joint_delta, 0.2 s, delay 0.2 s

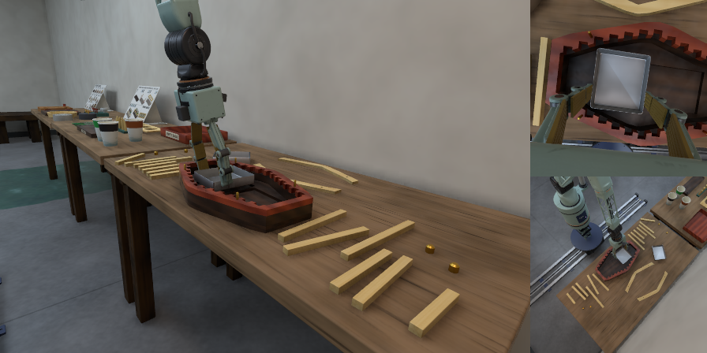R joints 1 43 124 -6 2 8, 729 -13 58, 21 -1 -98, -6 -100 -1, 123. Torso joints 144. Camera 273 -741 307, 64 71 -29, 75 -66 4

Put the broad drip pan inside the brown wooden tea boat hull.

R500511501498486502491
